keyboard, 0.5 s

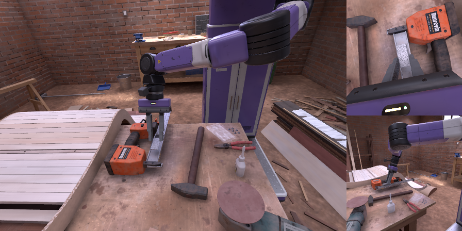R -90 395 487, -5 92 -39, -99 0 11, 29. Camera 465, -3 53 85, 100 7 0

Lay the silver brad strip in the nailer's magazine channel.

> a1 f6 s1 i3 l1 x11
